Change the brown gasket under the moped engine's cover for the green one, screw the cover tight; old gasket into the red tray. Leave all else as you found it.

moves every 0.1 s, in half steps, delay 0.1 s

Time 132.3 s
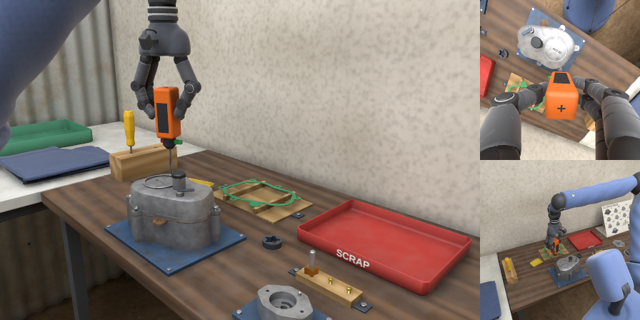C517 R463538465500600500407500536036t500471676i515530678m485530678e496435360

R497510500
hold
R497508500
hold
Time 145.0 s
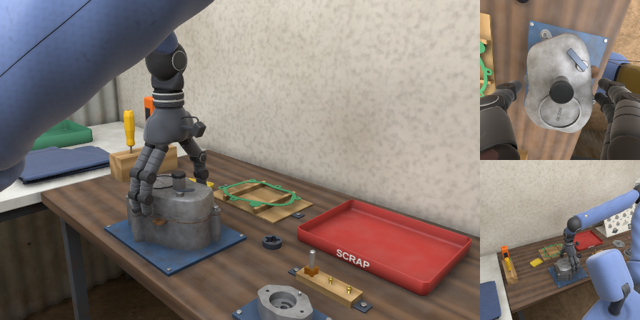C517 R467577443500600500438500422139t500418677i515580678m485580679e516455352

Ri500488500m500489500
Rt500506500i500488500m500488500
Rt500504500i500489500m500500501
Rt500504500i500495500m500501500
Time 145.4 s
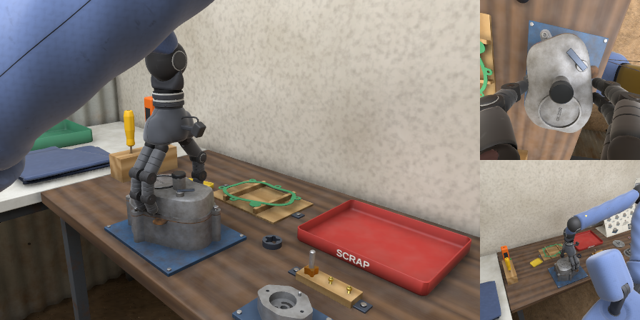C517 R467577442500600500438500421114t500431677i515565678m485570678e516455352

Rt500499500i500499500m500498500
Rt500503501i500493501m500489501
Rt500512501i500485500m500482501
Rt500520501i500480500m500479501
R498496501i500483500
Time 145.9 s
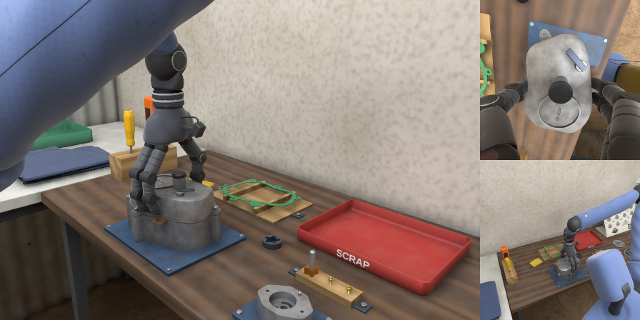C517 R467577442500600500438500422109t500433677i515561678m485568678e516455352

R500492503t500523500i500480499m500478500
R498488501
hold
R497488502
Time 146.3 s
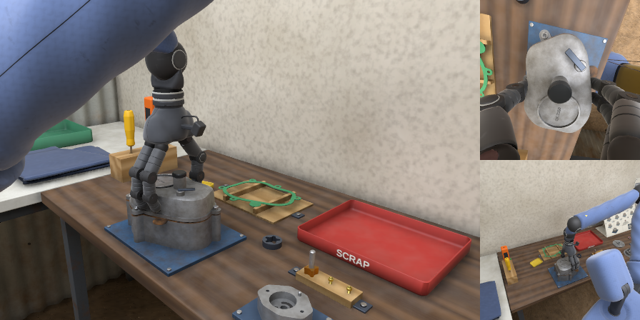C517 R467576442500600499438500422109t500433677i515560678m485567678e516455352

R497488502502498499500
hold
R498490501
R500488503
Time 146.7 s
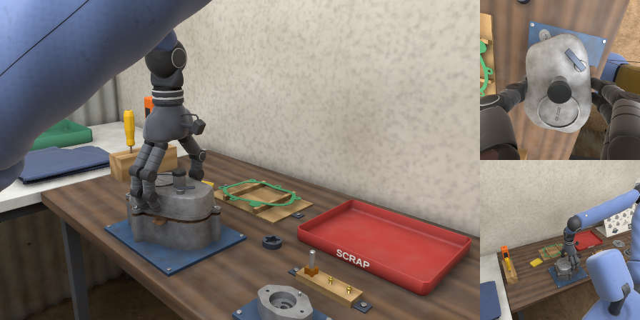C517 R467576442500600500439500421109t500433677i515560678m485567678e516454351

hold
R497488502
R497486502
R497482502
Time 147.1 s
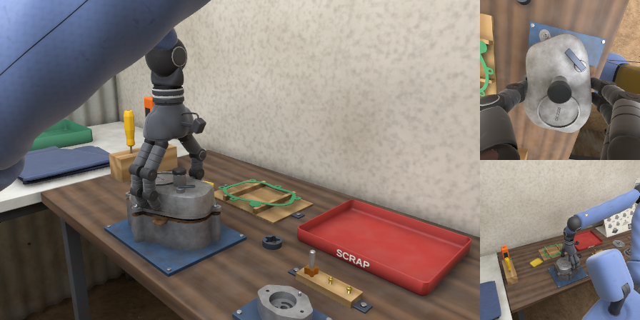C517 R467575442500600499438500421109t500433677i515560678m485567678e516454351

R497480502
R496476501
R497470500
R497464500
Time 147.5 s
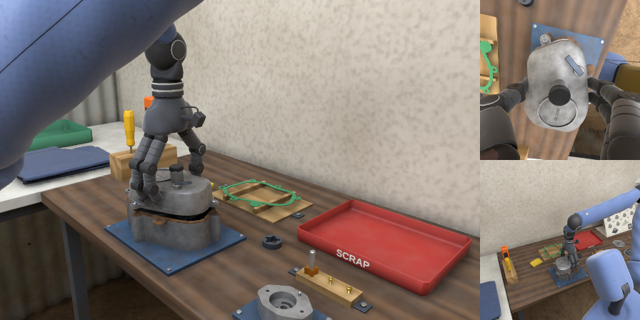C517 R467571443501600500439500421104t500434677i515557678m485563678e515453349

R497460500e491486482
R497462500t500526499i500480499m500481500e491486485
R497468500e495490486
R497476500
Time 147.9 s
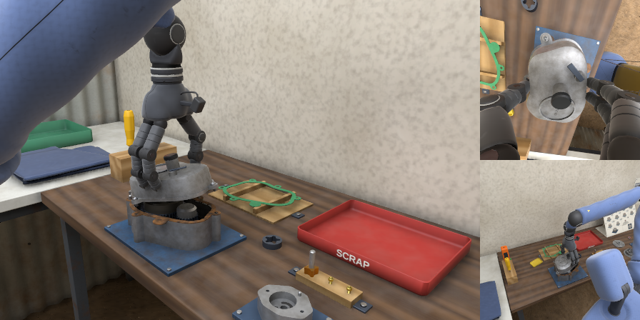C517 R467564443501600500439501421101t500435677i515557678m485561678e512450347

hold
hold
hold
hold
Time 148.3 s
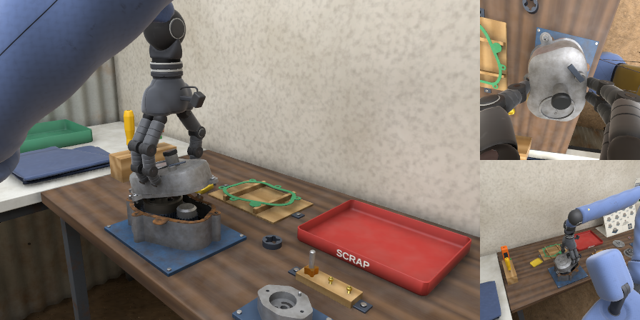C517 R468563443501600500439500421101t500435677i515557678m485560678e512449347

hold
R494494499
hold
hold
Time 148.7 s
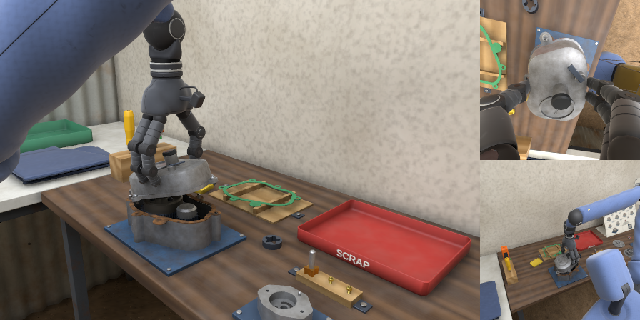C517 R467563443501600500439500421101t500435677i515557678m485560678e512449347

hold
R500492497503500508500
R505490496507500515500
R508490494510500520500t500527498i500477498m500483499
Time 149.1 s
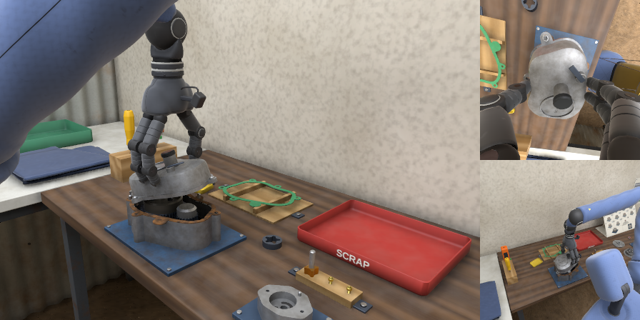C517 R468562443496600502439499421071t500452677i515544678m485548678e515452342

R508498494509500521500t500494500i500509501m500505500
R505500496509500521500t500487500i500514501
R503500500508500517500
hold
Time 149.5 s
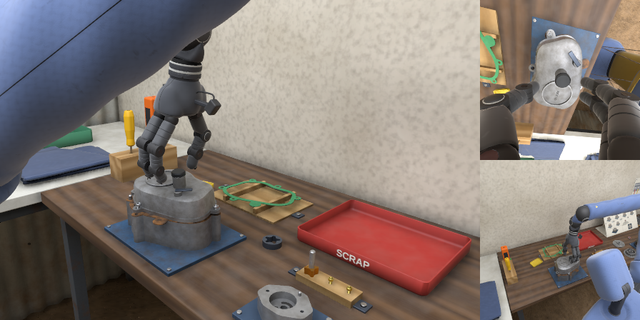C517 R469562442482598509439496421081t500447677i515550678m485552678e522462332

hold
R496496501500502497500t500499500i500502500m500501500
R496496501499504493500t500491500i500510500m500510500
R496494498498506491500t500483500i500518500m500518500
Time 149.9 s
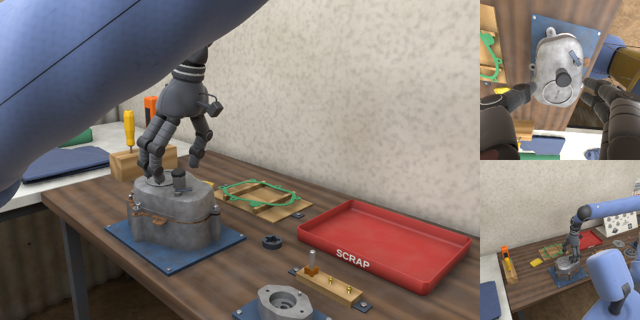C517 R469562442483598509438497422088t500444676i515554678m485554678e522462332

R494494499498508491500t500480500i500523500m500522500
R494494502499508488500m500517500
R494494502499510486500t500490500m500509499
R494492502499510486500t500493500
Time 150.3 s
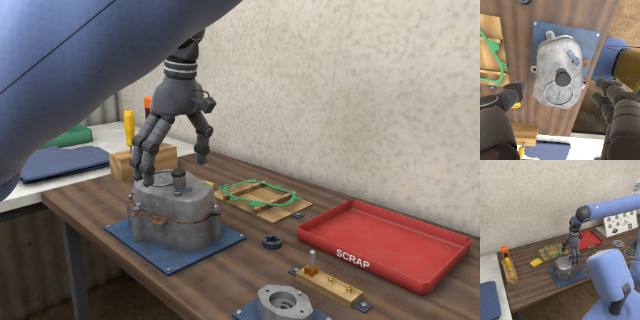C517 R469561442491599509433501426130t500424677i515576678m485577679e519458335

R496492501497510487500
R494494499496508488500t500499500
R494494499497506490500t500501500
R496494501498506491500
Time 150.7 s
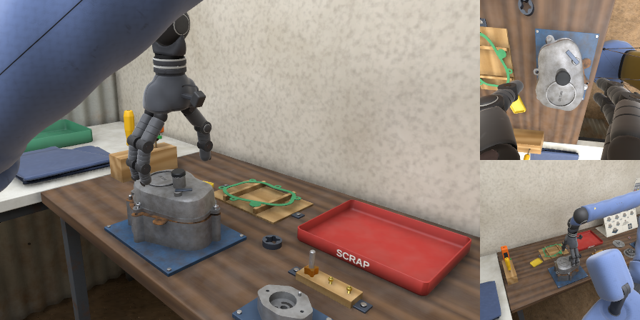C517 R468560443500600507429505430135t500420677i515577678m485577678e515453340

R496500501499504493500
R496518501
R497536500e510512513
R500546500e514518512
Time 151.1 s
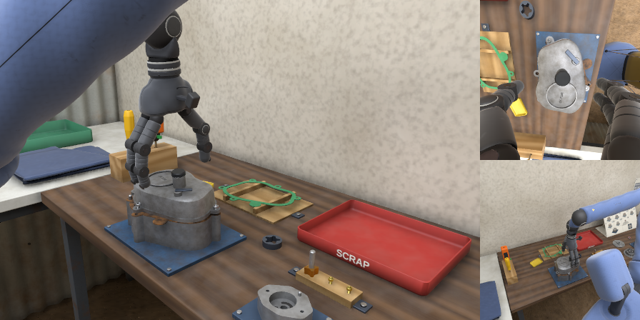C517 R468564443503600507428507431134t500421677i515577678m485577678e515452343

R497548500e518524514
R496548498e519526515
R496542498
R497524500
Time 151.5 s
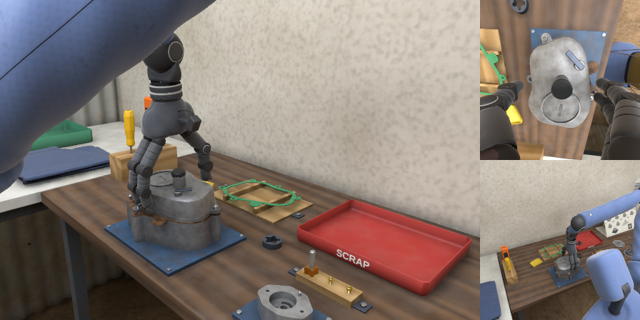C517 R468575443503600507428507431134t500421677i515577678m485577678e518456347

hold
hold
hold
R496498501t500504500i500497500m500496500
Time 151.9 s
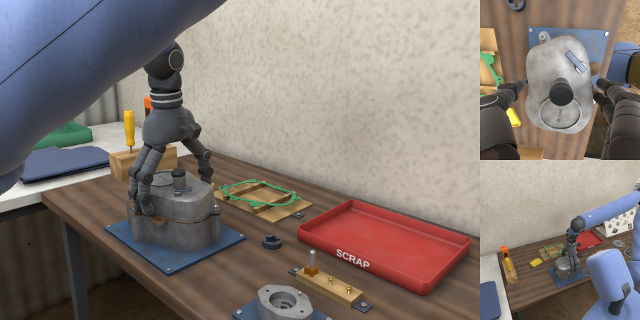C517 R468576443503600507428507431134t500421677i515577678m485577678e518457347

R496500501500502500500t500505501i500497501m500496501
Rt500503500i500497500m500496500
Rt500509500i500490500m500490500
Rt500509500i500489500m500488500
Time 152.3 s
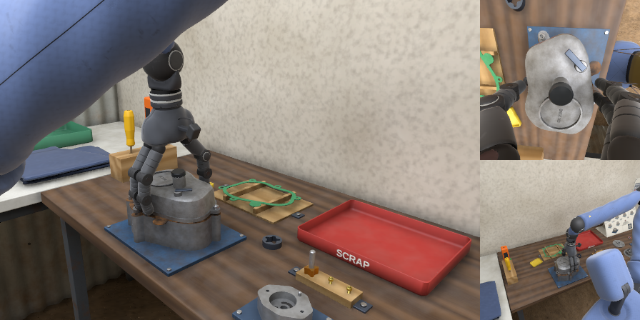C517 R468576443503600507427507432123t500427677i515572678m485572678e518457348

Rt500508500i500489500m500501500
Rt500502500i500497500m500499500
Rt500504501i500496500m500491501
Rt500512502i500491501m500482501
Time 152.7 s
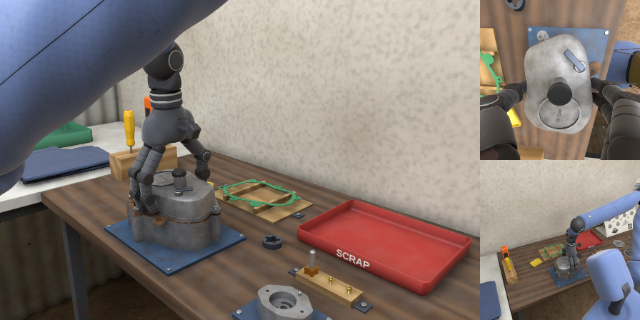C517 R468576443503600507427507432112t500432677i515563678m485569678e518457348

R496496498t500519501i500486500m500478501
R497492500
R497486500t500523499i500484499m500476499
R497478502496500501500t500524499m500476499
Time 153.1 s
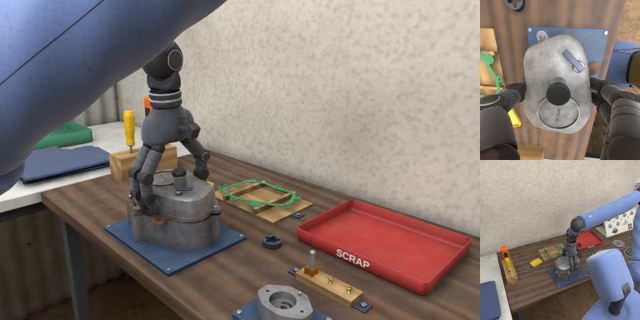C517 R468575443503600507427507432108t500432677i515559679m485567678e518457347

R497470502492500503500
R498466504491500505500
R500466503491500505500
R498474501
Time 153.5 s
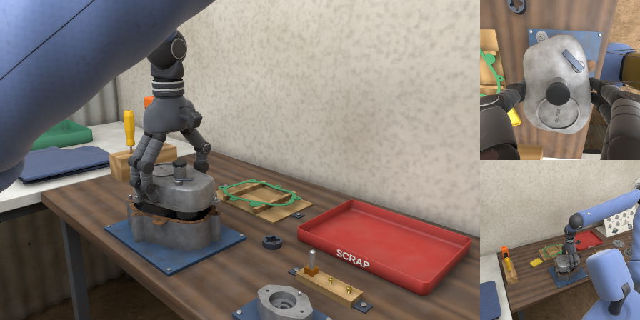C517 R468570443500600501427501431108t500432677i515559678m485566678e516454349

Re496496498
R497494500
hold
R496492501
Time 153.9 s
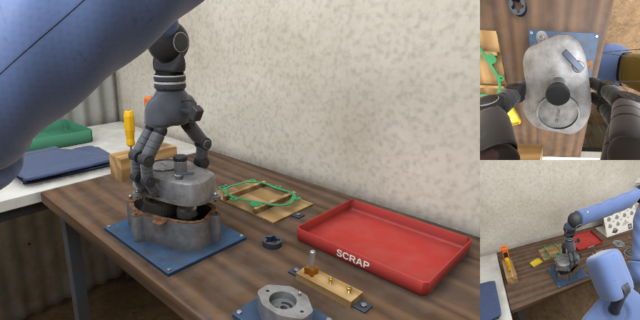C517 R468569443500600500427500431108t500432677i515559678m485566678e515453349

R492476503500498500500
R487462510500494500500
R480466520500484500500e484482512
R472480529500474500500e482484529
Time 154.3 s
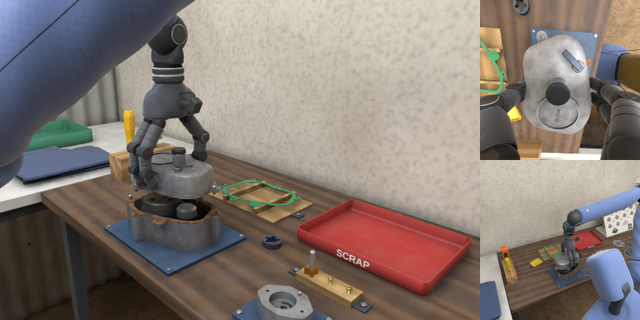C517 R466564445500600500431500427108t500432677i515559678m485566678e513451350

R467490536502470499500e481486540
R465494540502468499500e483490544
R462494539500468500500e484490545
R462496539500468500500e484492545
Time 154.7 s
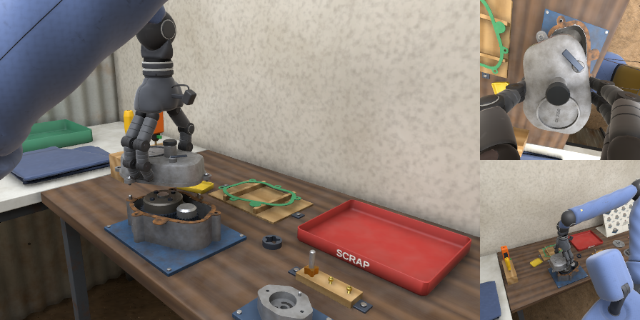C517 R460563454500600500450500414108t500432677i515559678m485566678e509447360

R462496539503468500500e483492544
R464494538503468500500e481492540
R464492538501468502500e481492540
R462494539500468500500e480494543
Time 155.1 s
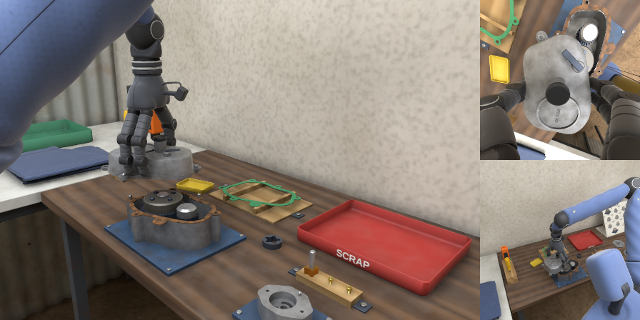C517 R453563462500600500472500404108t500432677i515559678m485566678e504444370

R462494539502468499500e480496543
R464496538503468500500e479496542
R464496538501468502500e478494540
R464494538501468502500e475494540
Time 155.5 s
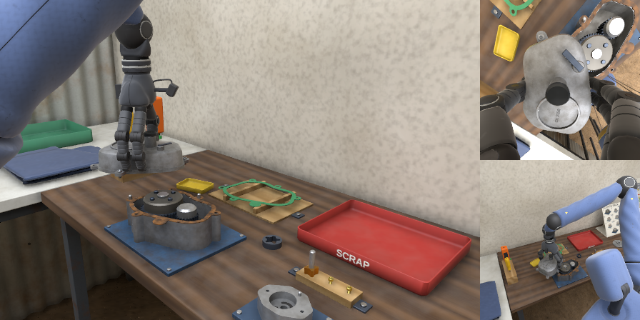C517 R445564471500600500495500400108t500432677i515559678m485566678e498442379

R463496537500470500500
R464496538502470499500
R467504533503470500500
R474514528501472502500
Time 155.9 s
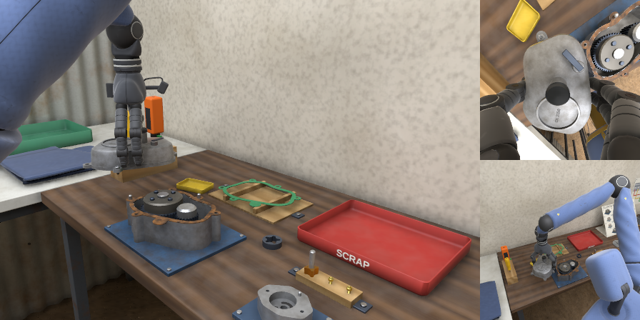C517 R439564479500600500518500402108t500432677i515558678m485566678e492441388

R482536519501484502500
R487556513e506528541
R492568506e511534537
R496568501502500499500e514536535
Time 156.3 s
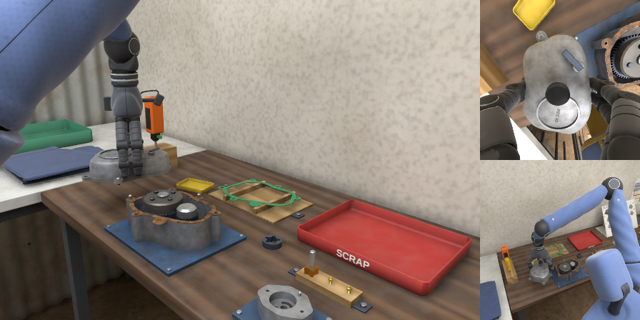C517 R436576482500600500525500403108t500432677i515558678m485566678e493446397

R498566497e517540532
R496560498e518536529
R497548500e514530525
R497532500e511522517
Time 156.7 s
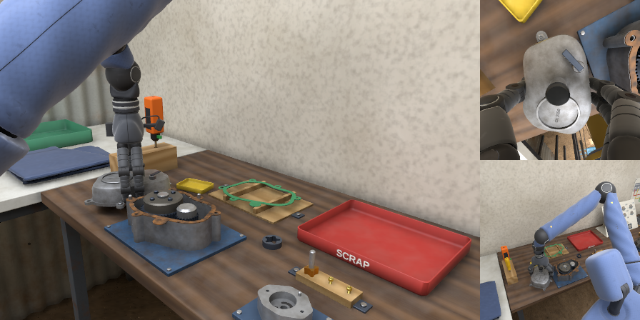C517 R436590482500600501525500403108t500432677i515558678m485566678e495453404

R499522498e509518511
R499518498e507516509
Re505510504
R497498500
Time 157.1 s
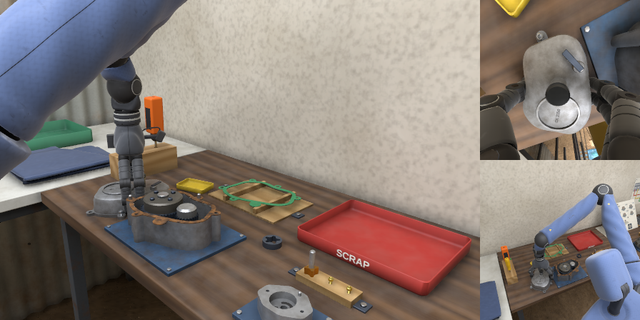C517 R436594482500600501525501403108t500432677i515559678m485566678e496455406

hold
hold
R497494500
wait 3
R497498500t500515501i500491500m500486501
Rt500503500i500499500m500498500
Rt500499500i500501500m500501500
Rt500498500i500502500m500502500
Rt500497500i500503500m500503500
Rt500496500i500508500m500504500
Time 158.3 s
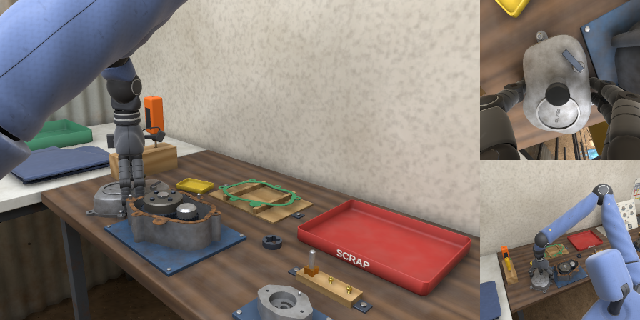C517 R436594482500600501525501403113t500429677i515561678m485569678e496456405

Rt500498500i500508500
Rt500501500m500500501
Rm500498501
Rt500502500
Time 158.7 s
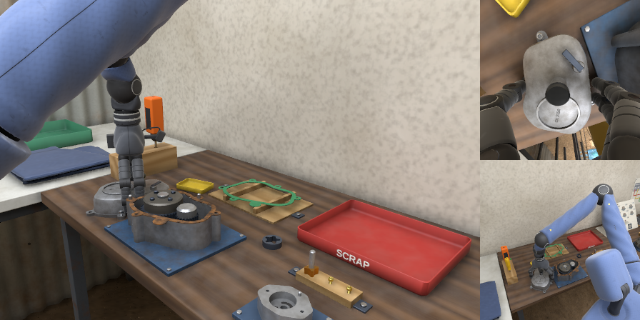C517 R436594482500600501525501403119t500428677i515568678m485571678e496456405

R497488500t500494500i500507500m500505500
R497460500t500492500i500510500m500508500
R497430500t500494500i500507500m500506500
R497404500t500494501i500511500m500511500e486454455
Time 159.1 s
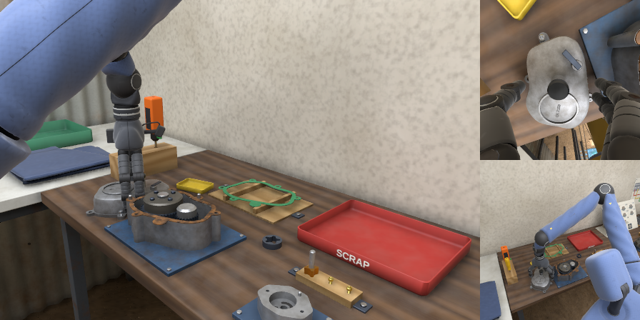C517 R436586482500600501525501403132t500422677i515577678m485577678e496452402

R499396496t500490501i500512500m500512500e483450449
R505402486498504501500e490456445
R513422477498512501500t500495500
R521452471498524501500t500496499i500501500m500501500
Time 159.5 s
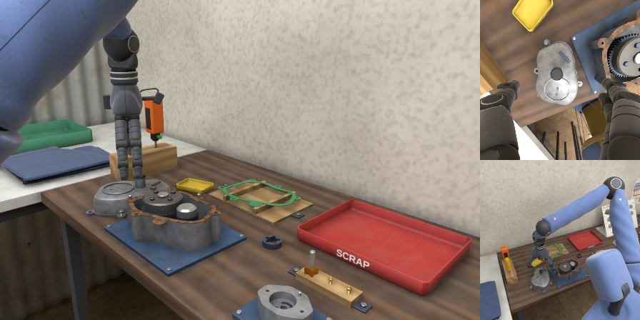C517 R438567479500600501522501402152t500412678i515589678m485589678e493443390

R524476466499534498500
R526492459499538498500t500498499
R527496456499538498500
R532498453498538501500e529510452
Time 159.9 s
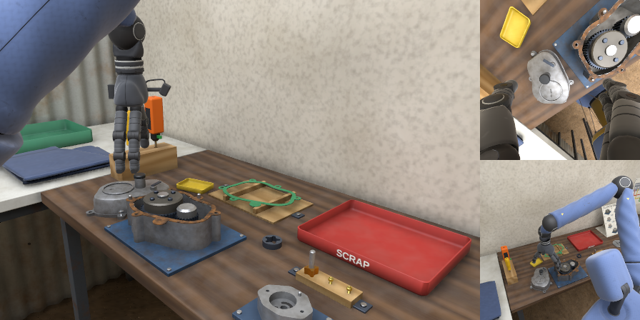C517 R444564471500600501495501400152t500409677i515589678m485589678e499443380

R532498453498538501500e528510451
R532498453499538498500
R532498453499538498500
R531498455499536498500
